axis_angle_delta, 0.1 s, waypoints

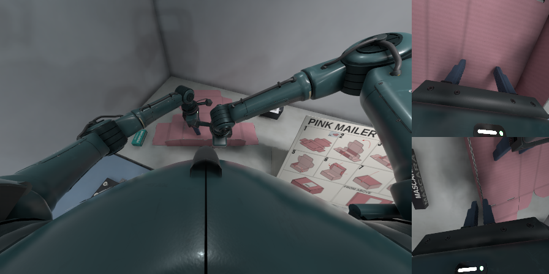R 415 -46 82, 28 0 -96, 96 0 28, 12. L 535 39 16, 0 -22 -98, -100 -1 0, 64. Base. Head 0 56. Camera 97 0 570, 56 0 -83, 0 -100 0

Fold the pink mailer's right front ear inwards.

right position: -2.0 -1.4 1.1; rotation: 0.00 1.00 -0.01 5.1; gripper: 4.7
left position: -0.2 0.0 -1.8; rotation: 0.30 0.81 -0.51 0.7; gripper: 6.5
base: 0.0 0.0 0.0
